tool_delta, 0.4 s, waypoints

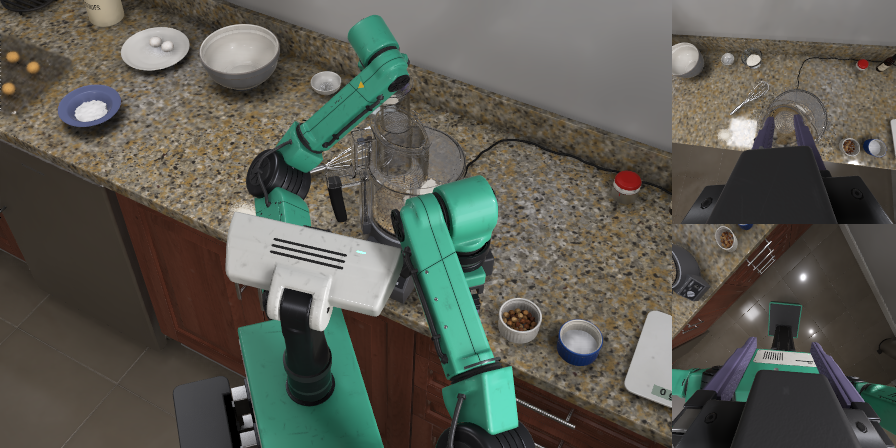R 125 1039 729, 0 100 0, 24 0 -97, 80. L 66 1103 1308, 19 84 50, 94 0 -35, 28. Camera 1611, -3 75 66, 100 4 0

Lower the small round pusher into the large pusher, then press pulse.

R500500500500500500500 L505500510500486500506
